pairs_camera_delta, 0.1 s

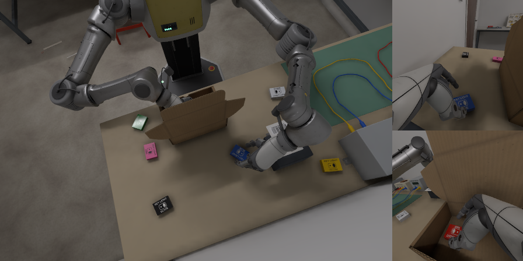R 28 -72 790, 70 -5 71, 40 85 -34, 33, tips 13 17 134, 16 85 136, 7 47 80, -11 44 71. L 160 77 721, -35 4 94, 55 -80 24, 34, tips 13 -17 134, 16 -85 136, 6 -47 81, -11 -43 72. Base. Camera 765, -9 -35 -93

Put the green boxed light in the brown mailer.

R: position x=-27 y=-10 z=-35 rotation rx=+0.7 ry=+0.9 rz=-3.7 grip=+1 thumb thumb_x=+0 thumb_y=+0 thumb_z=+0 index index_x=+0 index_y=+0 index_z=+0 middle middle_x=+0 middle_y=+0 middle_z=+0 ring ring_x=+0 ring_y=+0 ring_z=+0 | L: position x=+0 y=+0 z=+0 rotation rx=+0.0 ry=+0.1 rz=+0.0 grip=+1 thumb thumb_x=+0 thumb_y=+0 thumb_z=+0 index index_x=+0 index_y=+0 index_z=+0 middle middle_x=+0 middle_y=+0 middle_z=+0 ring ring_x=-1 ring_y=+0 ring_z=+0 | base forward=+0 left=+0 turn_left=+0.0
